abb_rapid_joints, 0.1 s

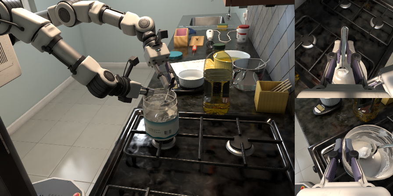R joints 114 -14 71 102 -44 51, 748 36 180, 44 75 -50, 86 -50 0, 5. L joints 106 -13 33 55 -44 107, 836 -33 250, 45 -64 -63, -82 -58 0, 12. Torso joints 782. Camera 945 -688 567, -24 84 -48, 97 22 -9
T_ROB_R: MoveAbsJ [113.7,-13.9,70.8,101.9,-43.8,51.1], vmax, fine, tool0;
T_ROB_R: g_MoveTo 5.5;
T_ROB_L: MoveAbsJ [105.8,-12.5,32.6,54.9,-43.7,106.8], vmax, fine, tool0;
T_ROB_L: g_MoveTo 11.7;
Set_torso [782.4];

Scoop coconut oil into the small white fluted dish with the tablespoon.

T_ROB_R: MoveAbsJ [113.5,-13.9,70.6,101.9,-43.6,51.0], vmax, fine, tool0;
T_ROB_R: g_MoveTo 0.0;
T_ROB_L: MoveAbsJ [106.6,-12.6,28.2,51.0,-47.0,112.6], vmax, fine, tool0;
T_ROB_L: g_MoveTo 0.2;
